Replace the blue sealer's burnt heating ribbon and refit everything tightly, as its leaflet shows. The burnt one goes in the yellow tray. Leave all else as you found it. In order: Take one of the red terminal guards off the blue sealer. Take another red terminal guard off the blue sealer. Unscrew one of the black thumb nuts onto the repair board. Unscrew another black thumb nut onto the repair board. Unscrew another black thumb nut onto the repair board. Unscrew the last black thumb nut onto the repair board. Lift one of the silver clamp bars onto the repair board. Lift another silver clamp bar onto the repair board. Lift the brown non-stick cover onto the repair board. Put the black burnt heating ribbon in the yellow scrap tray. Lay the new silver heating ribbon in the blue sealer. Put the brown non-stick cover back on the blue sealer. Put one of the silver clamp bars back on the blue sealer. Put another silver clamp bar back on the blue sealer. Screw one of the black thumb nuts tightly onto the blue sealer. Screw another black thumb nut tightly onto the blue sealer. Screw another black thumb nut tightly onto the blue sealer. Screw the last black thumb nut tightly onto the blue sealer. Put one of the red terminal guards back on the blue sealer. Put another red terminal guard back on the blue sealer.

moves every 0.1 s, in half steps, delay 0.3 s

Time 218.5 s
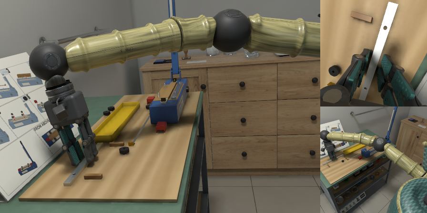C516 R446577442517599498403517517027e547518491

R553446579502500513500
R561462592502500513500
R567470600501500512500
R569478603501500512500
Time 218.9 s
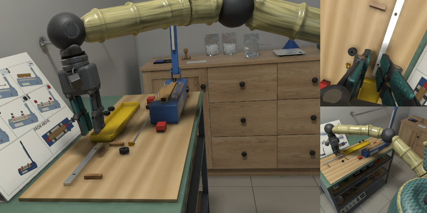C516 R453565453509600500402509517022e553505505

R569486603501500512500
R569494603501500510500
R569496603501500510500e585476599
R569498603501500510500
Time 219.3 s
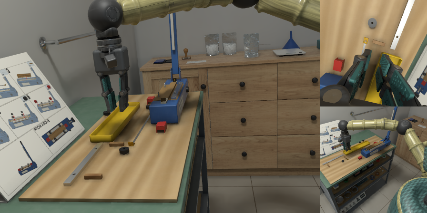C516 R468559474498600501401498517022e569493533

R569498603502500508500
R571500604501500507500
R569500603501500510500
R569498603501500510500
